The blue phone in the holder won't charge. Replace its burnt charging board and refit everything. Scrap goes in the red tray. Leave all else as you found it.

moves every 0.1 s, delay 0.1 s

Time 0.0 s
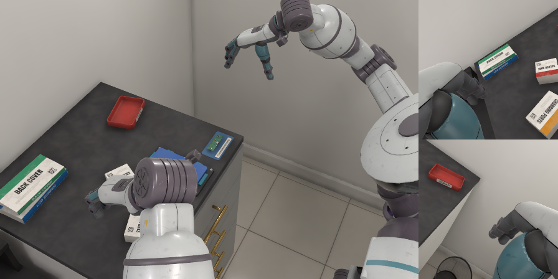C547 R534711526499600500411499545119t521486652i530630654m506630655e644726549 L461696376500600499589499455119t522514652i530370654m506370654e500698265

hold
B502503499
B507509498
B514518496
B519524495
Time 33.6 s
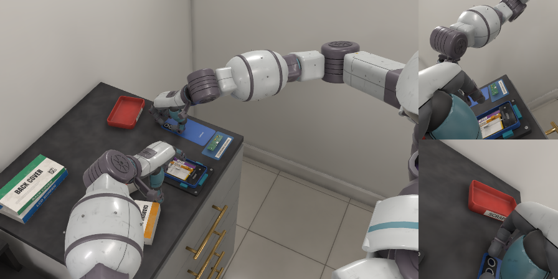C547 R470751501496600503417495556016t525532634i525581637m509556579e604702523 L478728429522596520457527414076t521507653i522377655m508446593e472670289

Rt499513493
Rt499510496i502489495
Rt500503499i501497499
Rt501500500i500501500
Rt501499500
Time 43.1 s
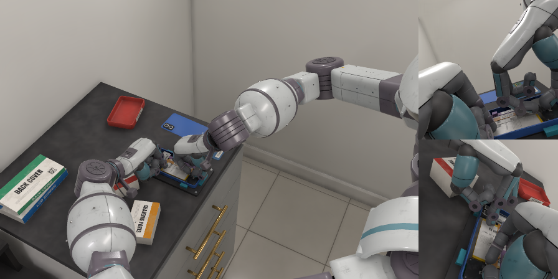C547 R491747449504600498419504559000t524544633i528566634m509554592e592711514 L469746453544584531470547417000t529446600i526439654m509446593e473694315

Ri502490494m500500496 Li498496501
Rt503519490i502489494m500500496 Li498495501
Rm500500496
Ri502488493m500500496
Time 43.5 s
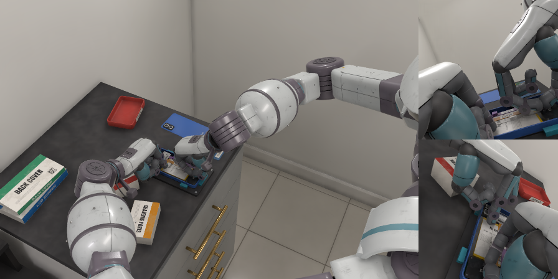C547 R491747449504600498419504559000t524546633i529562632m509554586e592711514 L469746453544584531470547417000t529446600i526439654m509446593e473694315

R496501504t503520490m500500496 Li498495501
R496499504t503521489i502487492m500500496 Li498494501
R496496504t503521489i502486492m500500497
R495494504t503522488m500501497
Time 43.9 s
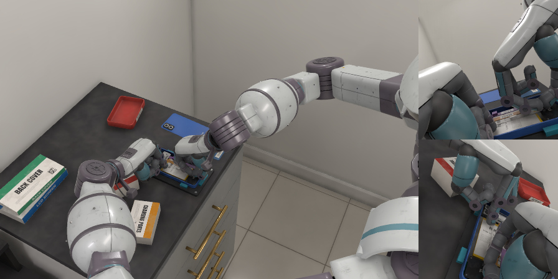C547 R491746449504600498419504559000t524547634i529562633m509554581e592711514 L469746453544584531470547417000t529446600i526439654m509446593e473694315

R495493504t502513494i501493496 Li498494501
R498494503t503509496i501495497m500501501 Li498493501
R498494503i500495497m500500504
R498497502t502511495i499494496
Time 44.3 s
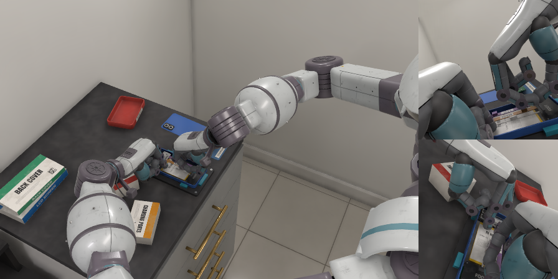C547 R490743449504600498419504559000t523550633i530562634m509555579e591709514 L469746453544584531470547417000t529446600i526439654m509446593e473694315

Rt503513493i501491494e498496502 Li498493501
Rt503514493i502490494m500500499 Li498492502
Rt503509495i502493496m500500496
Rt502506497i501497498
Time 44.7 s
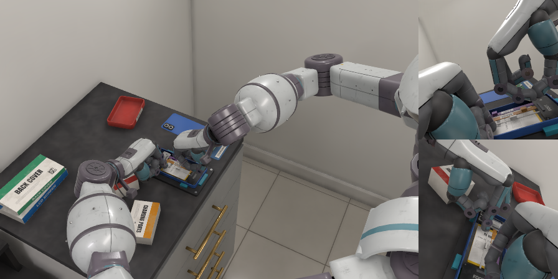C547 R490741449504600498419504559000t523550633i528564635m509555582e591708515 L469746453544584531470547417000t529446600i525438654m509446593e473694315

Rt502502498i501500499m500500497 Li498493501
Rt501500499i499502501m500501498
Ri500501500m500500501
R498506503t501499499i500502501m500500504 Li498494501
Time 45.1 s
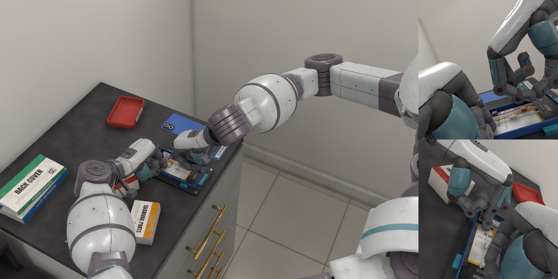C547 R491741449504600498419504559000t523549633i529566635m509556578e591708515 L469746453544584531470547417000t529446600i525438654m509446593e473694315

R497510503t501496499i500506500m500498508
R498512503t500493500i499509501m500499511 Li498493501
R498512503t500493500i498508500m500499510 Li498493501
R498511503m500501507
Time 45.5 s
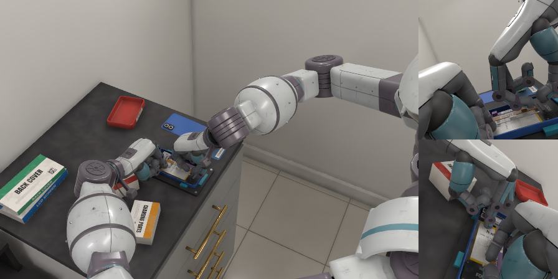C547 R491744449504600498419505559000t524544633i528573635m509554588e591709514 L469746453544584531470547417000t529446600i525438654m509446593e473694315

R497509502t500499500i499501500
R497507502 Li498492501
hold
Ri500500501
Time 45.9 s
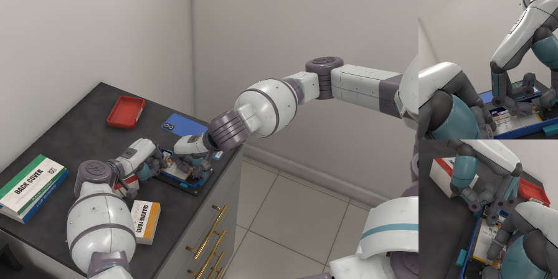C547 R490747449504600498419504559003t524541633i527575635m509555593e592711514 L469746453544584531470547417000t529446600i525438654m509446593e473694315

Rt501501501i500499501
Ri500500501 Li498492501
Rt500504500i500497500
Rt500504500i500495500 Li498491501
Rt500499500
Ri501496500
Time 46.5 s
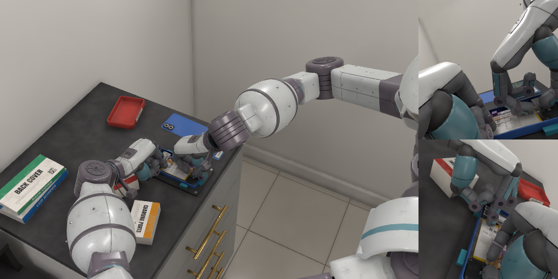C547 R490747449504600498419504559000t524544633i527571636m509555593e592711514 L469746453544584531470547417000t529446600i525438654m509446593e473694315

Ri501496500
Rt501503499i501498498m500500499
Rt502512495i502491494m500500496
Rt503520490i503485489
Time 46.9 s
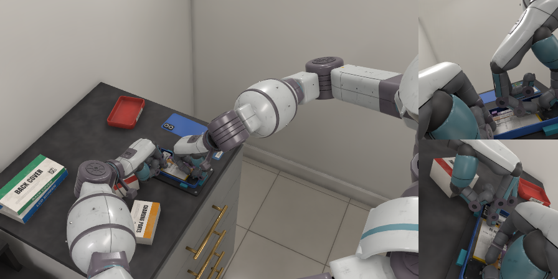C547 R490747449504600498419504559000t524543632i528567634m509555592e592711514 L469746453544584531470547417000t529446600i525438654m509446593e473694315

Rt504523487i503482488m500500496
Ri503487492m500500496 Li498491502
Rt504523488i503485491m500500496
Rt504524487m500500496
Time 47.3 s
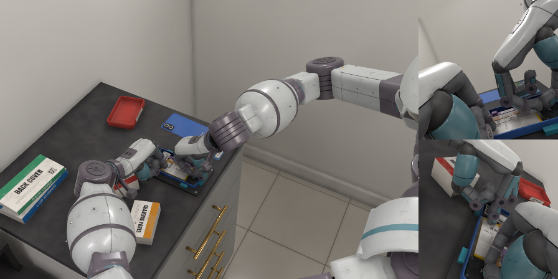C547 R491747449504600498419504559000t524546632i529561632m509555586e592711514 L469746453544584531470547417000t529446600i525438654m509446593e473694315

Ri503484490m500500496
Rt505526486i504482489m500500496
Ri504482488m500500496
R497504504t505527485m500500497
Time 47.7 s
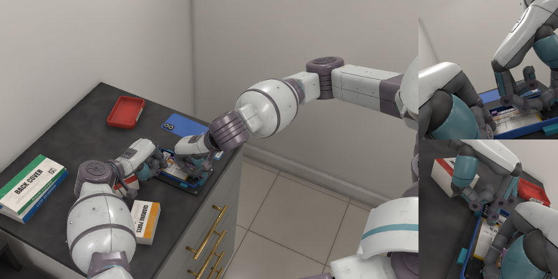C547 R491746449504600498419504559000t523546633i529561633m509555582e592711514 L469746453544584531470547417000t529446600i525438654m509446593e473694315

R499505503t505528484i504481486m500501497
R500505502
R500504502
R500503502
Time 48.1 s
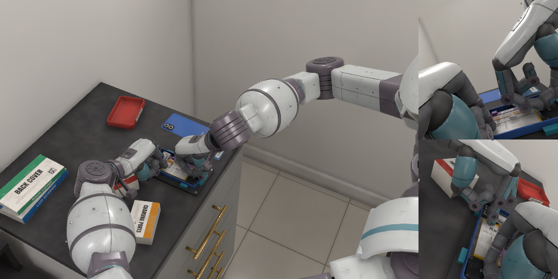C547 R491746448503600498420504559000t523548633i529562634m509556578e592711514 L469746453544584531470547417000t529446600i525437654m509446593e473694315

R499500502
R498498502t503510496i501495497m500500502
R498496502500500499500t503508496i501496497m500499504 Li498491502
R498494503t503510495i501494496m500499505
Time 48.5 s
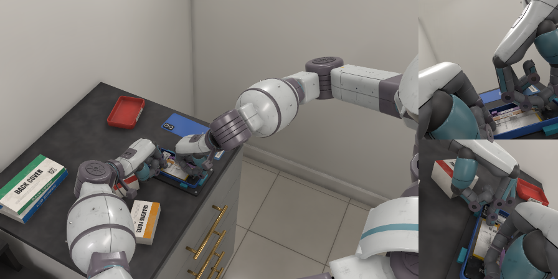C547 R492744448504600498420505559000t523549633i529563635m509556580e592710514 L469746453544584531470547417000t529446600i525438654m509446593e473694315

R498491503t504516491i502488492
R498493502t505519489i503485490m500500501
Rt505518490m500500499
Rt504515491i503488492m500500496 Li498490502
